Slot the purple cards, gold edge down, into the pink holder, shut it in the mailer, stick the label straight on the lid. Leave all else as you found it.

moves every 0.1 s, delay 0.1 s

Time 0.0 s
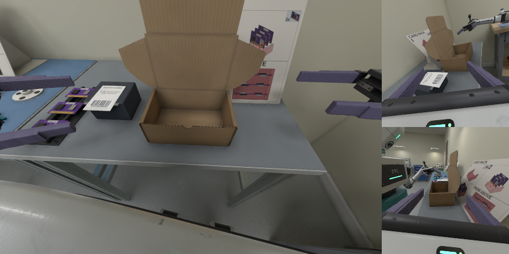C551 R567543310402507517518512598128e635550224 L435547305588518544541518411128e385588222

hold
R500498500 L500498500
R500494500e500494500 L500494500e500494500
R500488500e500487500 L500488500e501487499
R500483500e500481500 L500483500e501482499
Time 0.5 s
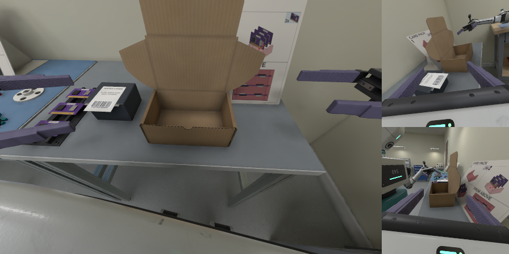C551 R567542310402507517518512598128e635551224 L435547305588517544541518411128e385589222

R500478500e500479500 L500478500e499479501
R500473500e500478501 L500473500e497477503
R500476500e500479501 L500476500e498478502
R500480500e500480500 L500480500e500480500
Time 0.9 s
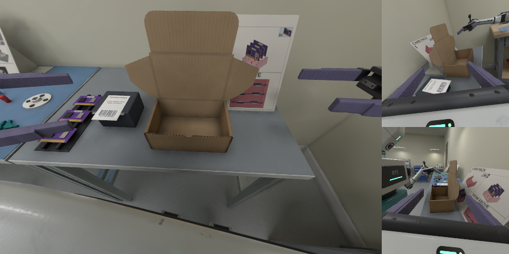C551 R567541310402507517518512598128e635551224 L435545305588518544541518411128e384588223

R500481500e500480500 L500481500e500480499
R500480500e500480500 L500480500e500480500
R500479500e500480500 L500479500e500480501
R500481500e500480500 L500481500e501480500
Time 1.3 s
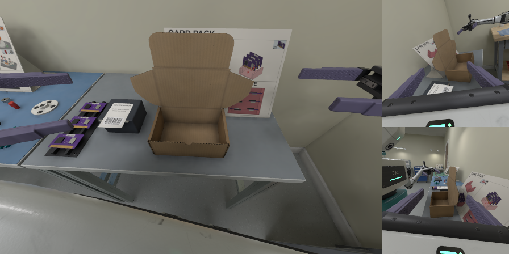C551 R567541310402507517518512598128e635550224 L435545305588518544541518411128e384588223

R500480500e500480500 L500480500e500480500
R500481500e500481500 L500481500e500480499
R500480500e500480500 L500480500e500480500
R500480500e500480500 L500479500e500480500
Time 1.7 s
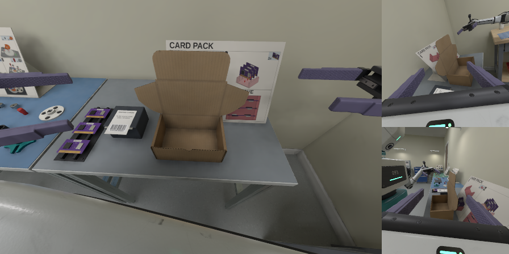C551 R567541310402507517518512598128e635551224 L435546305588518544541518411128e384588223

R500480500e500480500 L500480500e501480500
R500480500e500479500 L500480500e501480500
R500480500e500479500 L500481500e501480499
R500484500e500480499 L500485500e503482497
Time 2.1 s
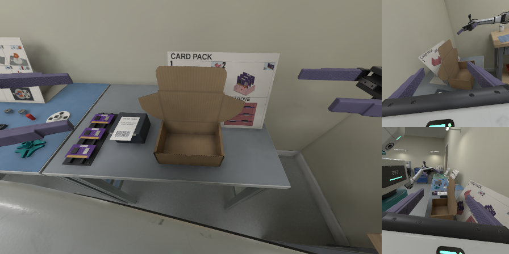C551 R567541310402507517518512598128e635551224 L435546305588518544541518411128e384588223

R500491500e500486499 L500491500e503487497
L500496500
hold
hold
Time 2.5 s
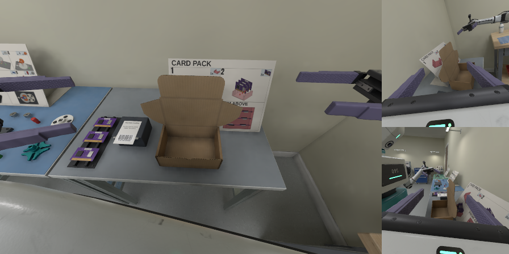C551 R567543310402507517518512598128e635550224 L435548305588518544541518411128e385588222

hold
hold
R522498499497507494497
R545497497495513488493
R553496494494515486500
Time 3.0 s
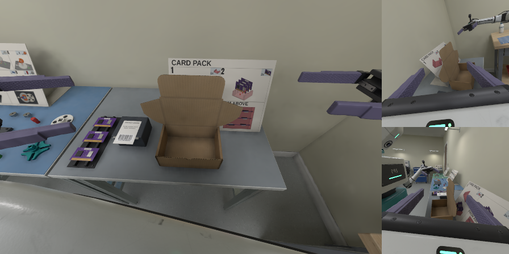C551 R571543310403511521522513597128e636548221 L435547305588518544541518411128e385588221

R552497495493516486491
R552497496493516485500
R553497495494515485497
R553496495494515486500
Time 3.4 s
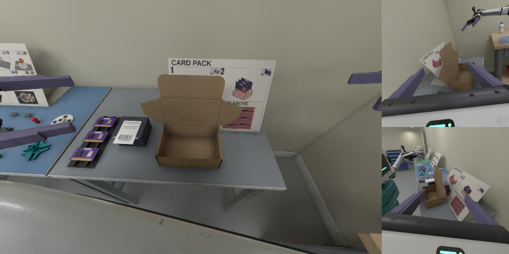C551 R594541308416534541548514587118e637538209 L435547305588517544541518411128e385588222

R554496495493515486497
R554497495493515486500
R554497494494515485496
R554496493494516485500
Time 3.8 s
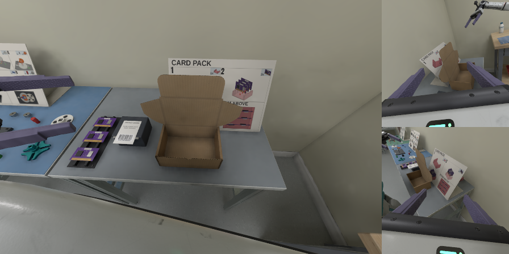C551 R618539305436555554569509572112e636536206 L435547305588517544541518411128e385588222

R550496494494515486500
R531498497496509492500
R510500500
hold
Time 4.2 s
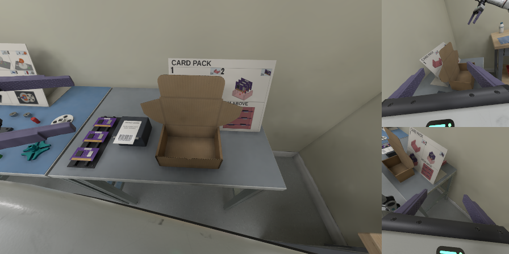C551 R638538303459569560583501556108e637535209 L435547305588517544541518411128e385588222

hold
hold
hold
hold
R499500501500500499500
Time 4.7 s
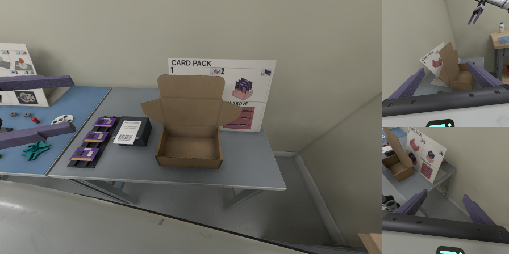C551 R638538303459569560583500556108e637535209 L435547305588518544541518411128e385588222

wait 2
R500500500
hold
B501500503
B503500512
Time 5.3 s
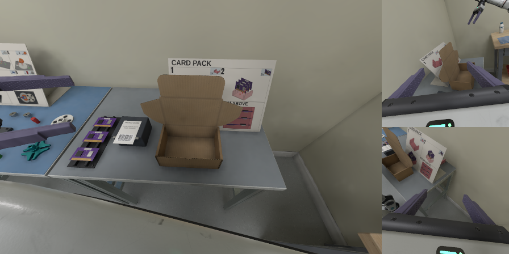C551 R638538303460569560583500556108e637535209 L435547305588518544541518411128e385588222

B505500524
R499501502 B508500536
L499500500 B511501548
B513501557
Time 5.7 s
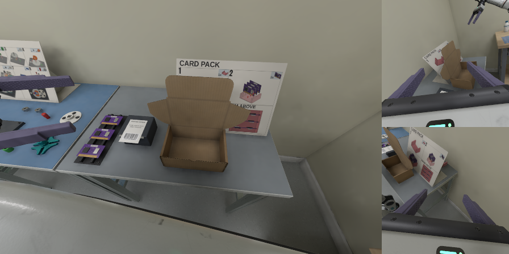C551 R638538303460569560583500556108e637535209 L435547305588518544541518411128e385588222

R499500501 L499501500 B515501564
R499499501500499500500 B516501570
B516501574
B516501575
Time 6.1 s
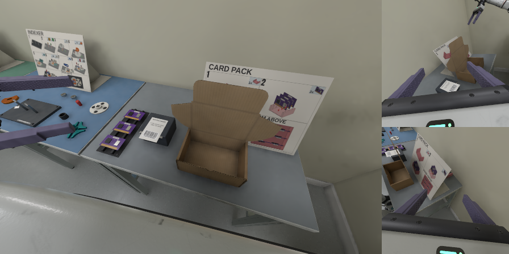C551 R638538304459569560583500557108e637535210 L435547304588518544541518411128e385588222

B517501573
B516501570
B514501565
B513501557
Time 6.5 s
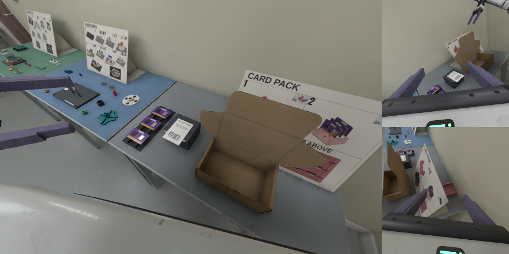C551 R638538304459569559582500557108e637535210 L435547304588518544541518411128e385588221

B511500548
R501500499 B508500537
B505500525
R501499498500501500500 B503500512
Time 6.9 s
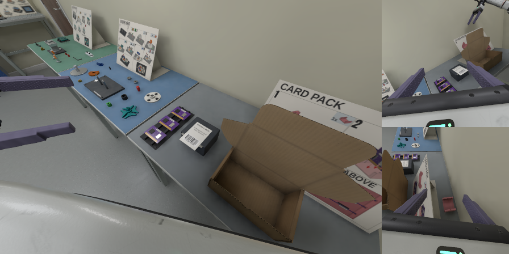C551 R638538304459570559582500557108e637535210 L435547304588518544541518411128e385588221

R501500498 L501500500
hold
hold
hold
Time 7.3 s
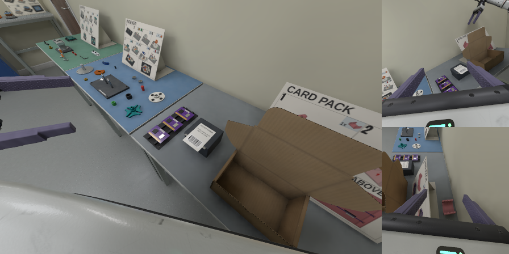C551 R638538303460570560583500556108e637535209 L435547304588518544541518411128e385588222

L500500501
hold
hold
R503502500
R516510499
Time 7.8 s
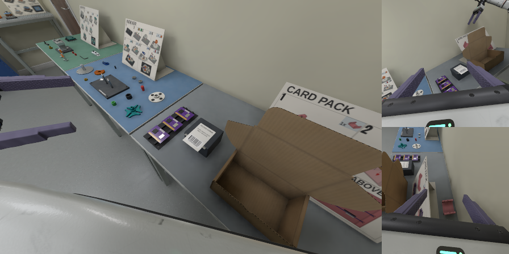C551 R638538303460570560583500556108e637535209 L435547305588518544541518411128e385588222

R531519498500500500497
R537523497
R537525497500501500500
R533527497
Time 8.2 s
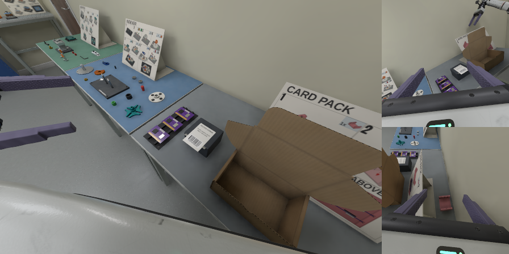C551 R649545302459569560582500557108e637536211 L435547305588518544541518411128e385588222

R529530496
R524534494
R519538493
R514541492
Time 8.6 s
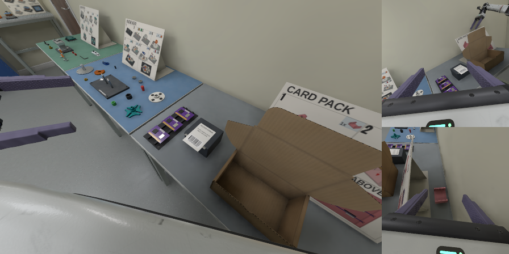C551 R662558300459569560583500556105e637538214 L435547305588518544541518411128e385588222

R509544492
R506545492
R503545493
R500542497
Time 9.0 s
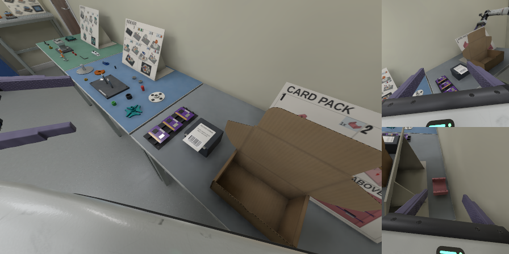C551 R667578297460569560583500556105e637540209 L435547305588517544541518411128e385588222

R495538502
R491533508
R487530512
R483527517
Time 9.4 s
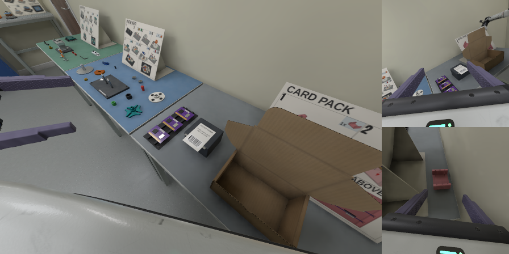C551 R665595298460569560583500556105e636542207 L435547305588518544541518411128e385588222

R480524520
R479522521
R481521520
R488513512
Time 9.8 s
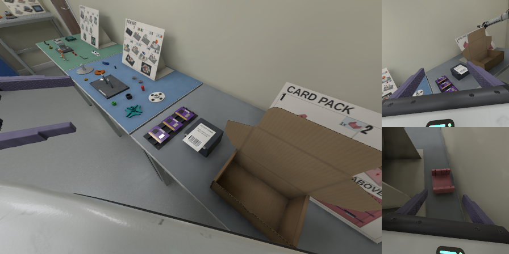C551 R657606306460569560583500556105e636545209 L435547305588518544541518411128e385588222

R497504504
hold
hold
hold
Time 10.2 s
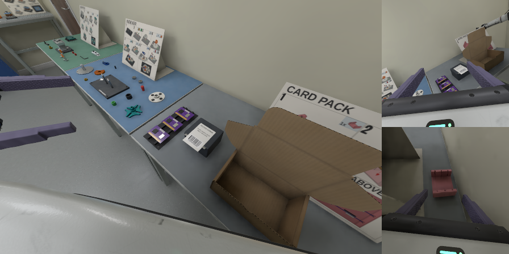C551 R654610309460569560583500556105e636547211 L435547305588518544541518411128e385588222

hold
R500499499
R501499499
hold
hold
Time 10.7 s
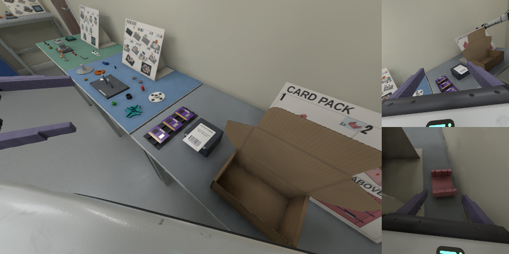C551 R654609309460569560583500556105e636547210 L435547305588518544541518411128e385588222

hold
R496508505
R492517510
R492519512
R493515511
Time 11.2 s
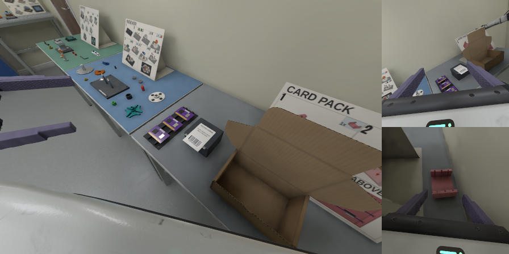C551 R652613311460569560583500556105e636549212 L435547305588518544541518411128e385588222

R494510509
R495507507
R497504504
hold
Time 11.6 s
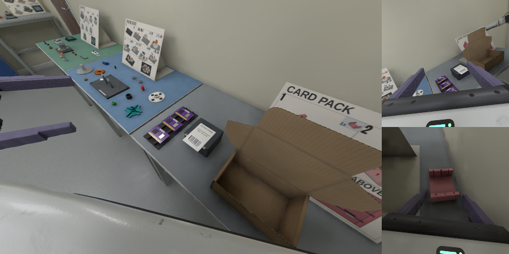C551 R649618315460569560583500556105e635553215 L435547305588518544541518411128e385588222

hold
R501500500500500500467
hold
R500500500
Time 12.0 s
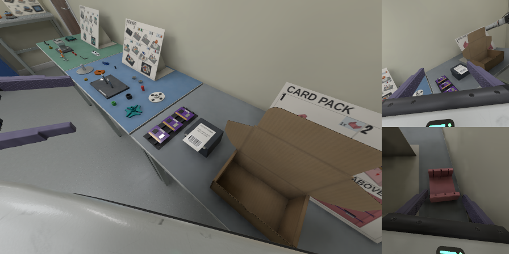C551 R649619316460569560583500556105e635553215 L435547305588518544541518411128e385588222

hold
hold
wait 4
L501500502501500500500
L501500505502500500500
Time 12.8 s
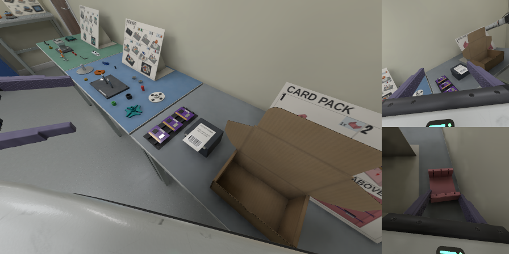C551 R649619316460569560583500556083e635553215 L435547305588517544541518411128e385588222

L502499508504499501500
L503499512506499501500
L505498515508499501500
L505498518509499502500
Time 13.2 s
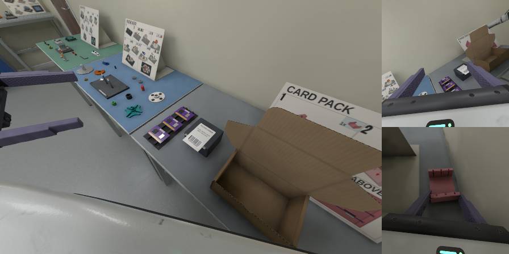C551 R649619316460569560583500556083e635553215 L437547309588515546542525413128e385589224

L507497521511498503500
L508496524513498503500e503506517
L510494526514498503500e504507519
L511492529515497504500e503505521
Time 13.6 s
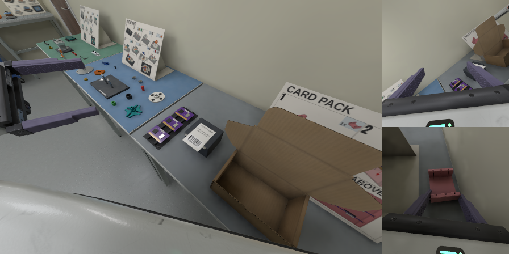C551 R649618316460569560583500556083e635553215 L440545319586510550542543420128e386590230

L513490530517496504500
L515487531519496504500
L516484532520496504500
L518480532521495505500
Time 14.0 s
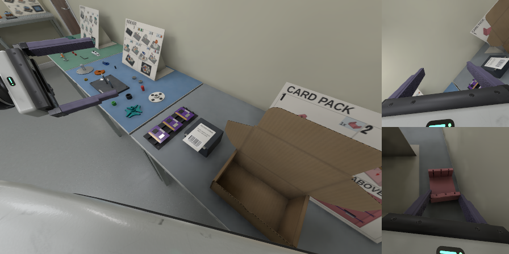C551 R649619316460569560583500556083e635553215 L446540332583501556542565436128e387592240

L520476532523494505500
L521471531524493504500
L522467531525493504500
L522464529527492505500e509496534
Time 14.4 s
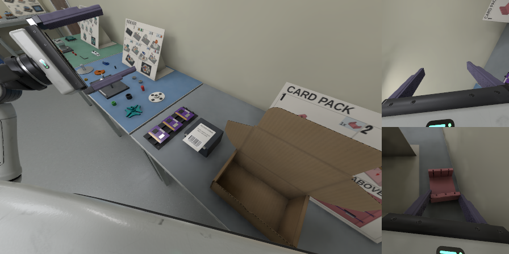C551 R649619316460569560583500556083e635553215 L455529347579486560540585467128e389592253

L523460526528490505500e509493533
L524457522529488505500e510491533
L526454518531488505500e510489534
L527452512532487506500e511486535
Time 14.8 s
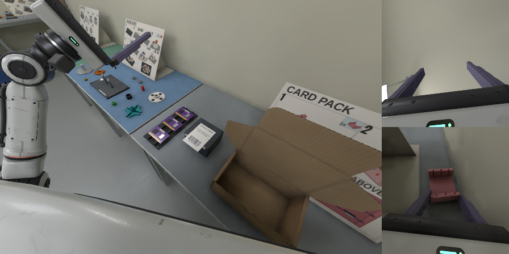C551 R649619316460569560583500556083e635553215 L466511358571466561534593513128e394589269

L528450505534486506500e511483534
L530447496536485507500e511480533
L530447488539483507500e511477532
L529447480542481507500e512474530
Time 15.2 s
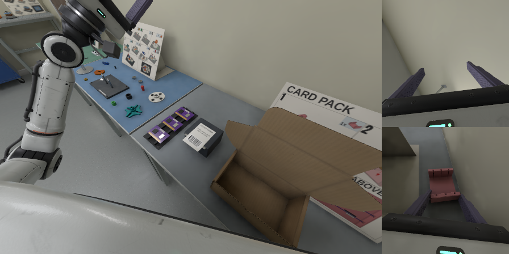C551 R649618316460569560583500556083e635553215 L479488358564442551515574565128e398581284

L528448472546478507500e512472529
L528451462550475507500e512469527
L532456449556473507500e514466527
L532468444556474506500e513466523
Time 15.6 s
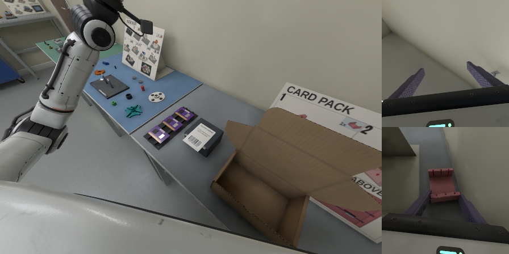C551 R649619316460569560583500556083e635553215 L492466344558421521480511597128e404569297

L532482442555475505500e509466518
L534495441556478504500
L535509443555481504500
L535523449554484505500
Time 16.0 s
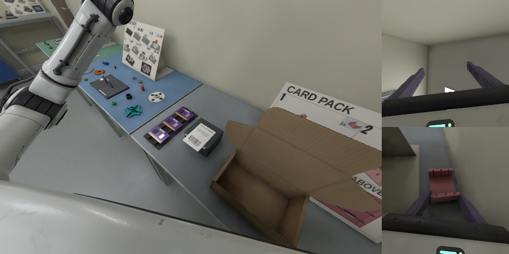C551 R649619316460569560583500556083e635553215 L507460319564427475450436559128e409554306

L532534457554486506500e506463508
Re501496501 L528542467553489506500e504463505
L524548478550492507500e507465504
L519552489548495509500e506467502
